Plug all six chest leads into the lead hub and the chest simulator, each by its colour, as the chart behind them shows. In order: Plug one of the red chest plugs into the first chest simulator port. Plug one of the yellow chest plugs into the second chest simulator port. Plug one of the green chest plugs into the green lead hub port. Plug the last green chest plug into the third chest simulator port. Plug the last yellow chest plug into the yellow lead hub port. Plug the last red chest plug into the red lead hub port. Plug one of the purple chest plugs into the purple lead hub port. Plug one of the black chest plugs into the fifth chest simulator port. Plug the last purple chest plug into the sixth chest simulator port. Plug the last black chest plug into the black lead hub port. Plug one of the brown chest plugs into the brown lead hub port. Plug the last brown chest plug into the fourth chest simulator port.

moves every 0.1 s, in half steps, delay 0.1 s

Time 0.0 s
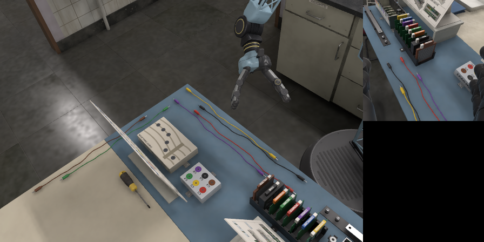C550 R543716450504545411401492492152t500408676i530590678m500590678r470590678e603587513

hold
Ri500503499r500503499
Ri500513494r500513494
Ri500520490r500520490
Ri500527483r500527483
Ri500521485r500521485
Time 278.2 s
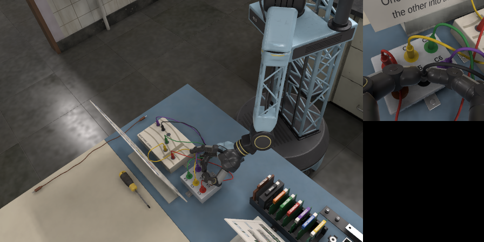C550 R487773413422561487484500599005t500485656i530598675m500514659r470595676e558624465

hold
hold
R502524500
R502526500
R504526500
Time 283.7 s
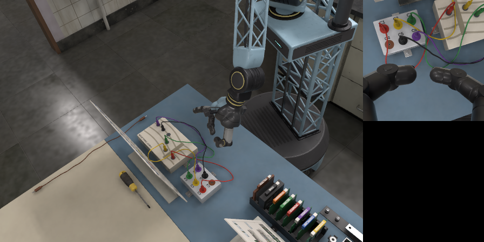C550 R497740433461592491466494594017t500478658i530624657m500519660r470625657e543584508

R439498552509494481500
R437500550507494484500
R437500548507496484500
R437502548509496481500
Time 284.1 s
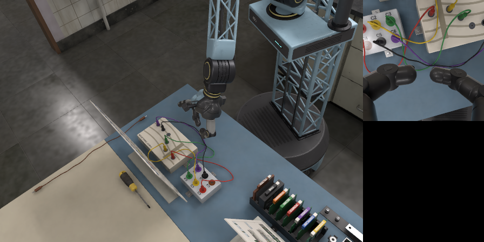C550 R486740443471596495462493592017t500478658i530624657m500519660r470625657e531585517

R435502550509494481500e431520550
R431502554511494481500
R427500557511494479500
R420502561513492477500
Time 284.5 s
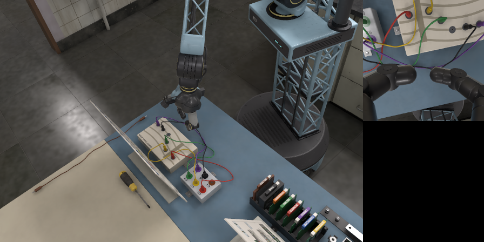C550 R472740454484599501457492590017t500478658i530624657m500519660r470625657e517589528

R412502566512492475500
R410500568512492473500
R410500570514492473500e432558540
R410502572514492473500e438564528
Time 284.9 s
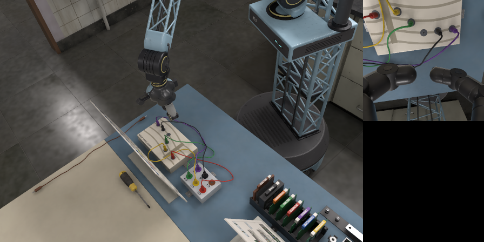C550 R451740470505599511450493586017t500478658i530624657m500519660r470625657e496602542

R410504570514492473500e437572520
R410510570514492473500
R410520568516492473500
R418536563516494473500
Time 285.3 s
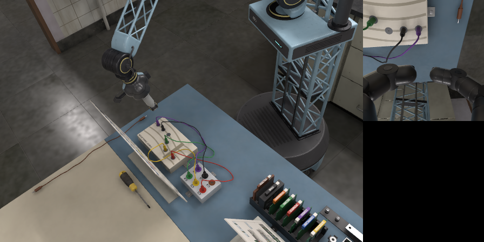C550 R433741485524594522443496582017t500478658i530624657m500519660r470625657e483619546

R425554557514494475500
R437574548513494477500
R450592537511494481500e462626464
R467602524509494487500e470618470
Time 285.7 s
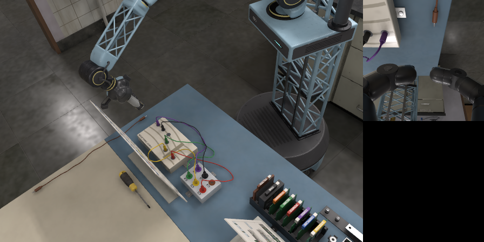C550 R420753495539587529440500580017t500478658i530624657m500519660r470625657e474639544

R481600513507496492500
R489590509506498496500
R494576504504498498500
R498548500
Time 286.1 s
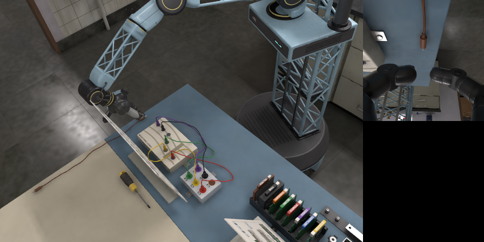C550 R416773499544583534438501579017t500478658i530624657m500519660r470625657e468662539

R500520498
hold
hold
R500500502
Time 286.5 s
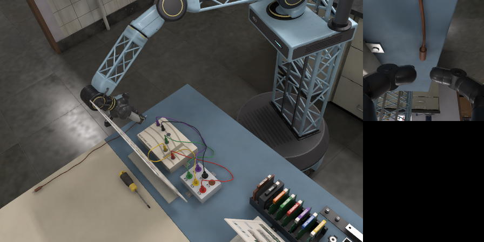C550 R416777498544583534438500578017t500478658i530624657m500519660r470625657e468668537

R500506502498500498500
R500516500494498494500
R502526498490498493500
R504530498489500491500
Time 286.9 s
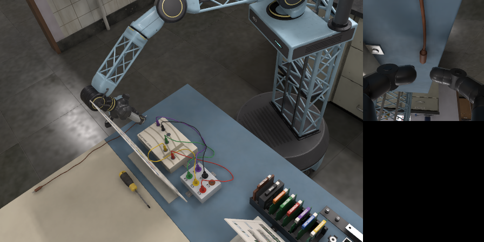C550 R416781498546583531437506578017t500478658i530624657m500519660r470625657e467671539

R504528498492500493500e493540510
R502524498e495532512
R500516500e497520508
R500506500
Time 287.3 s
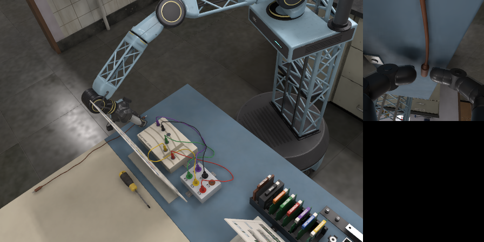C550 R417785498549582528437511577017t500478658i530624657m500519660r470625657e467677540

hold
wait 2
Rt500503500m500497500
Rt500505500m500495500
Rm500495500
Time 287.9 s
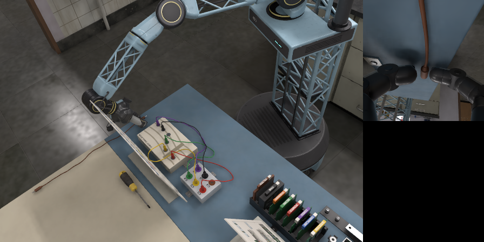C550 R417786498549582528437511577013t500480658i530624657m500516660r470625657e466678541

Rt500504500m500495500
Rt500503500m500495500
Rt500503500m500495500
Rt500499500m500499500
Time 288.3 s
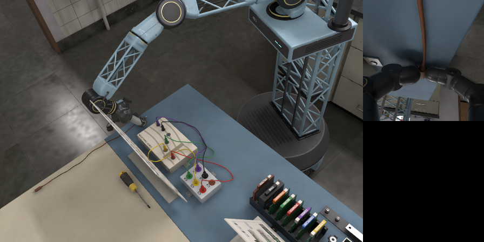C550 R417786498549582528437511577004t500484658i530624657m500512661r470625657e466678541

Rt500503498i500498502m500494496r500497502
Rt500507495i500496504m500488492r500493506
Rt500511494i500493506m500483489r500492506
Ri500492506r500492506
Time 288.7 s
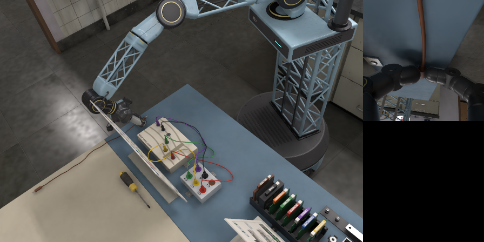C550 R417786498549582528437511577004t500484658i530621660m500511660r470619662e466678541

Rt500509495i500492506m500486492r500492506
Rt500506497i500492506m500490495r500492505
Ri500492505r500492505
Ri500492505r500492505
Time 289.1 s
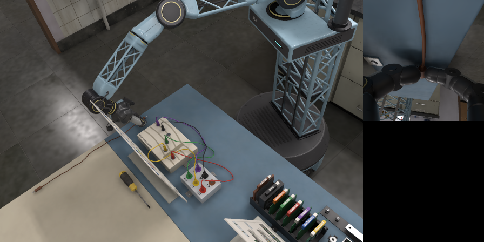C550 R417786498549582528437511577004t500484658i530612667m500511660r470610668e466678541

R504484502504500504500i500492505r500492505
R508456505508502507500i500492505r500492504
R521430517511502511500t500507496i500492504m500489494r500492504e500412532
R536418530513502511500i500492504r500493504e503396554
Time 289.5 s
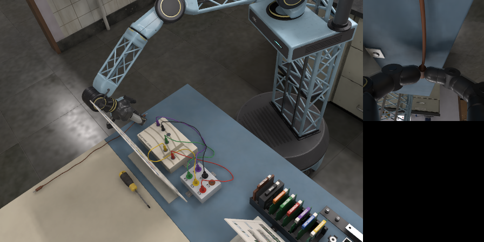C550 R418780499546583531438505578004t500484658i530602673m500511660r470600673e467672542

R551416541511502509500t500508495i500494503m500487492
R557416544508502507500t500509495m500485491
R563420546508500505500t500511494m500483490r500499500
R565422548508500503500t500512493m500481488
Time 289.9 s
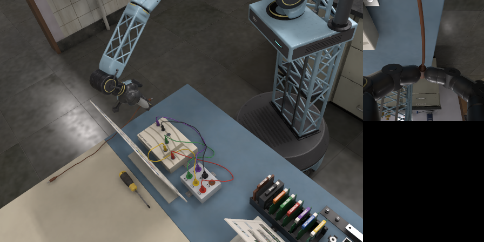C550 R431760509539584538438493578004t500484658i530595676m500511660r470595677e470642556

R565424550508502501500t500513492m500479486
R565424552508502501500
R565424552508502503500
R565424550506502504500
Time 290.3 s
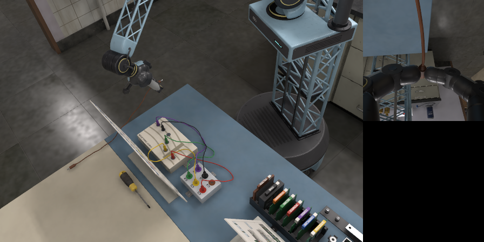C550 R443746519537583542439487578004t500484658i530595676m500511661r470595676e476626564

R565424550506500502500
R565424550508500501500e560416526
R565424550508502501500e564418522
R565424550508502499500e568420524
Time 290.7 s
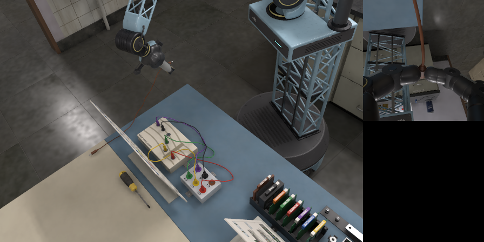C550 R459728531534582546440481578004t500484658i530595676m500511661r470595676e492602573

R563424552508500499500
R563426552506500500500
R565424550506500500500
R565424550508500499500
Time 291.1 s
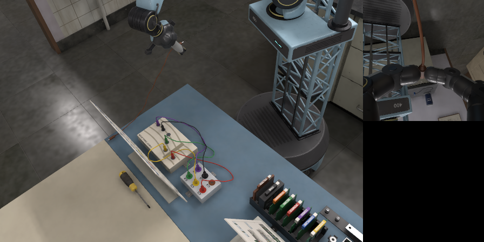C550 R471714541533581549440477577004t500484658i530595676m500511661r470595676e504589577

R565424548508500499500
R565426550506502500500
R565426550506502498500
R563426548506502498500
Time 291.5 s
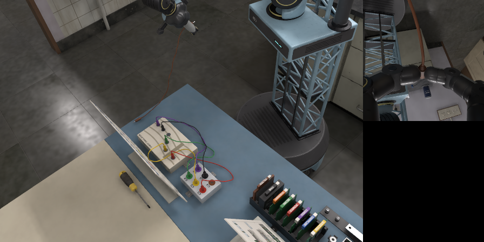C550 R485698552532579553441473576004t500484658i530595676m500511661r470595676e525574580

R561432538506500500500
R560442526508500501500
R557452516510500503500
R560460498510498507500
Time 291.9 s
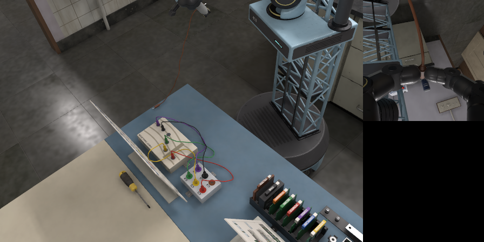C550 R498685560530577556441468575004t500484658i530595676m500511661r470595676e549563577

R572466471513494517500
R575480447516492527500
R562502432514490531500
R543518427510488531500
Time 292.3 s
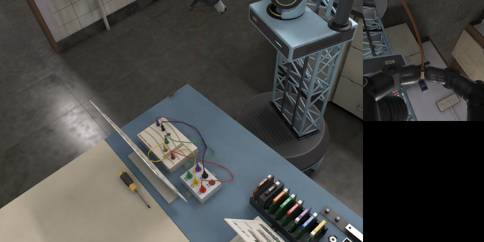C550 R513679553515574565444452568004t500484658i530595676m500511661r470595676e572558568

R535526424506488534500
R533528420504486534500t500512493i500499500m500481488r500499500
R531530420500486534500t500512492m500480487
R527530424496486532500t500513492
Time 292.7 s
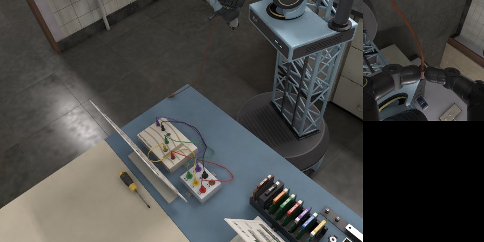C550 R520684536489571569452435559004t500484658i530594676m500511661r470594676e572558564

R528528430494486528500r500501500
R526526434494486526500i500501500
R524526438494486526500
R524524438492486525500t500512493m500482488r500499501
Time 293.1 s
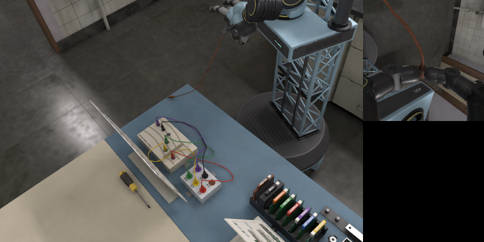C550 R526691520464568564463426557004t500484658i530595676m500511661r470595676e557562556

R524524438490488525500t500509494i500498501m500486491
R524524436489488523500t500507496m500489494r500498501
R522526436489486523500
R522530430487486523500t500506496m500490494
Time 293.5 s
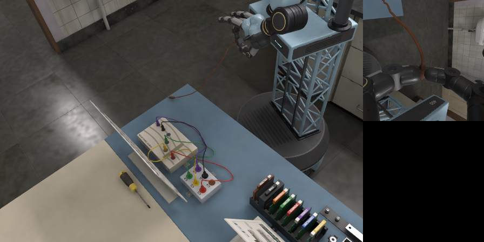C550 R530696505446564555471424559004t500484658i530593677m500511661r470593677e548567543

R521532426485486523500t500507495i500501499m500488493r500501499
R519536419483484523500t500507496m500489494
R512540411481484521500t500508495m500487492
R504546406479484519500t500509494m500485491
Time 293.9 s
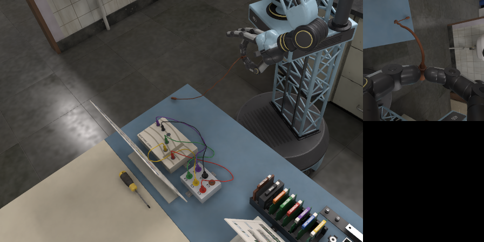C550 R534704488430558542477427565004t500484658i530594676m500511661r470594676e542576524

R494548404479486517500t500511493m500483489e476556413
R484550405481488513500t500512493m500481488
R472550408481488509500t500513492m500480487
R464550412480490507500
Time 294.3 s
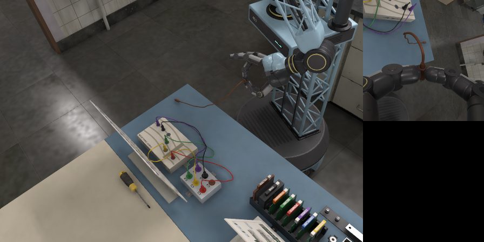C550 R531715467421555528479434572004t500484658i530594676m500511661r470594676e537588506

R458550414480490505500
R453552417480492503500
R447552419480492503500
R447550419480492501500e468548470
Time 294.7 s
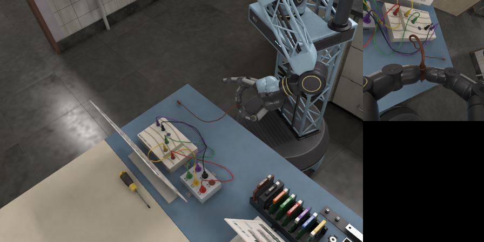C550 R523725450419556518478443579004t500484658i530594676m500511661r470594676e534596498

R447550419478494501500e466548474
R445552421478494501500
R447552421476494500500
R447552421474494500500
